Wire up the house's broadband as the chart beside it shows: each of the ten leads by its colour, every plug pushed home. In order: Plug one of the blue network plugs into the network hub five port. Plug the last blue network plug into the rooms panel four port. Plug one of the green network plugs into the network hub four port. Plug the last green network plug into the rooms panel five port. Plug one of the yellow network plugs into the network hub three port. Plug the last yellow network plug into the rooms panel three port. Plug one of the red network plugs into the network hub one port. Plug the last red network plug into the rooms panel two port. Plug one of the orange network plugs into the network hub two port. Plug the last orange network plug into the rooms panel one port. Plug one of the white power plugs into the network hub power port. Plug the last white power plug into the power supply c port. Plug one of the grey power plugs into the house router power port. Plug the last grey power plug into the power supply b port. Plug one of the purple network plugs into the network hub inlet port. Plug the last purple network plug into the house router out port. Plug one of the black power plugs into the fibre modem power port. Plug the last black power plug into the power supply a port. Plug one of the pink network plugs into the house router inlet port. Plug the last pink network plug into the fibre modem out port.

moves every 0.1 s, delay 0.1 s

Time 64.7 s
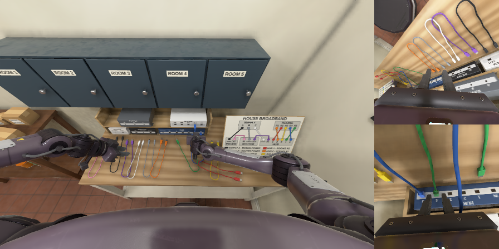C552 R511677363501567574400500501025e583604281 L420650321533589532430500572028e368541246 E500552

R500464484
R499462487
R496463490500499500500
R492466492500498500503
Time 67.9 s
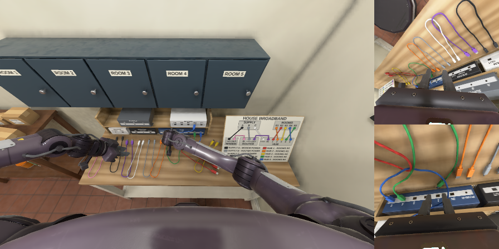C552 R479675361507582557401500511026e550610282 L420650321533589532430500572028e368541246 E500552

hold
hold
hold
R504491494
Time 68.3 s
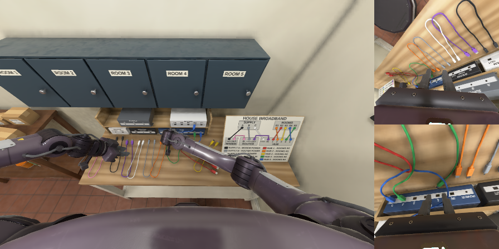C552 R479675362507582557401500511026e549610282 L420650321533589532430500572028e368541246 E500552

R509481489
R512477486
R512476485
R510477485
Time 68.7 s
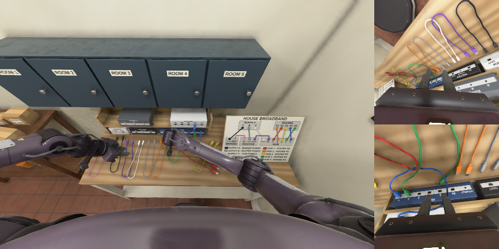C552 R482668357506582557401500510028e556612280 L420650321533589532430500572028e368541246 E500552

R507479486
R505485489
R504491493
R502495497
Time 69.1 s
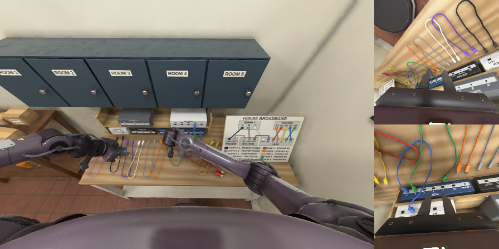C552 R484660352506582557401500510028e561613278 L420650321533589532430500572028e368541246 E500552

hold
hold
R493507489501493500488
R486515479501487500500
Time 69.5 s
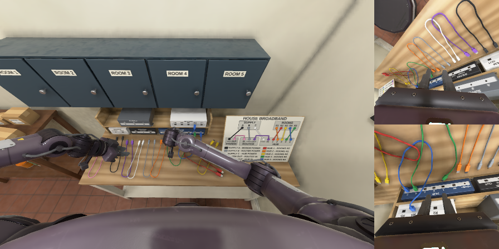C552 R484659351505582557400500509028e562613278 L420650321533589532430500572028e368541246 E500552

R484518475500485500500e507499499
R483517476500484501500
R483517476500483501500
R484518476500484500500
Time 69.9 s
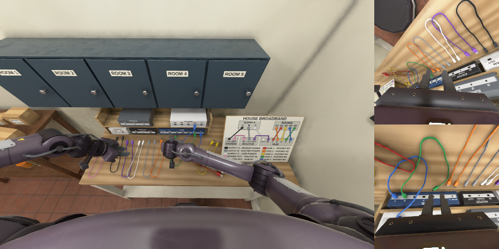C552 R476668341492581557401500486016e565613277 L420650321533589532430500572028e368541246 E500552

R485515478500486500500
R488512481499488500500
R492509486499491500500
R495506491500495501500
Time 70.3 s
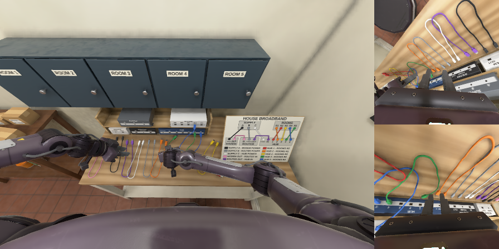C552 R470674332481582554406500466016e566613277 L420650321533589532430500572028e368541246 E500552

R498502495
R500500498500499500500
hold
hold
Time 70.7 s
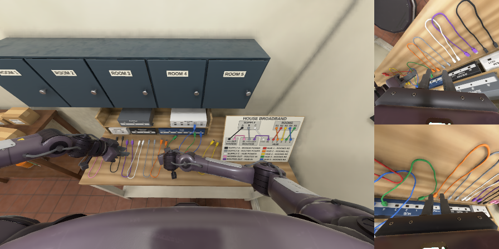C552 R469675331479582554407500463016e566613277 L420650321533589532430500572028e368541246 E500552

R501512499
R501525499
R502527499
R502523499e493500503
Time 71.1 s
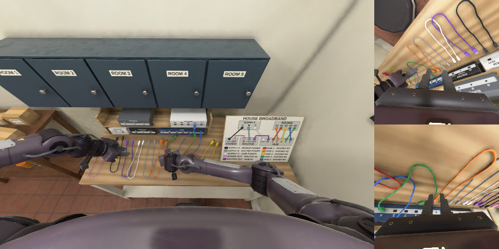C552 R469682331479582553407500463016e565613277 L420650321533589532430500572028e368541246 E500552

R502520499e493500503
R501515500
R500509499
R501505498
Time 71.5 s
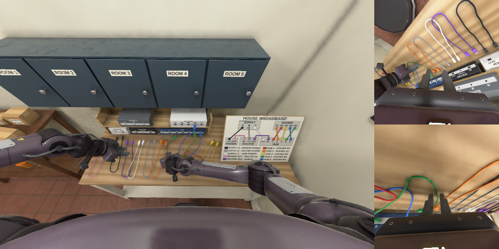C552 R469690331479582553407500463016e563613278 L420650321533589532430500572028e368541246 E500552

R501502499
hold
hold
R501499499500500500484
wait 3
